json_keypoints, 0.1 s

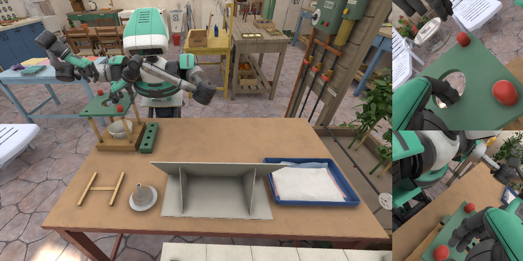R 297 -267 325, -1 0 -100, -18 98 0, 14, tips 15 32 125, 23 61 125, 6 62 126, -10 40 66, -22 39 60. L 377 -96 241, -1 -1 -100, 1 100 -1, 57, tips 15 -11 124, 23 -84 126, 7 -84 125, -10 -42 56, -22 -42 51. Base. Camera 1163 283 696, -77 -3 -63, -2 100 -3
{"right": {"points": [298.1, -266.6, 444.7, 299.7, -284.0, 324.8, 293.7, -250.2, 324.7], "thumb": [14.8, 32.0, 124.8], "index": [23.5, 60.9, 125.3], "middle": [6.5, 61.7, 125.5], "ring": [-9.5, 40.2, 65.5], "little": [-21.5, 38.9, 59.7]}, "left": {"points": [378.1, -94.0, 361.1, 377.5, -56.8, 240.7, 377.1, -134.2, 241.6], "thumb": [15.1, -11.3, 124.4], "index": [23.3, -83.7, 125.5], "middle": [6.7, -83.9, 125.0], "ring": [-10.0, -42.4, 56.0], "little": [-21.7, -41.6, 50.6]}, "base": [0.0, 0.0, 0.000]}

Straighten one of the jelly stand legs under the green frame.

{"right": {"points": [297.7, -266.5, 444.8, 299.4, -283.7, 324.9, 293.5, -250.3, 324.8], "thumb": [15.1, 31.7, 124.7], "index": [23.4, 60.6, 125.4], "middle": [6.7, 61.3, 124.8], "little": [-21.0, 39.2, 58.9]}, "left": {"points": [378.0, -93.3, 371.8, 377.4, -64.3, 251.2, 377.1, -126.9, 252.4], "thumb": [18.1, -54.2, 112.5], "index": [21.5, -61.2, 121.7], "middle": [6.1, -61.3, 119.1], "ring": [-10.5, -41.9, 56.6], "little": [-21.2, -41.2, 51.4]}, "base": [-0.1, 0.0, 0.000]}
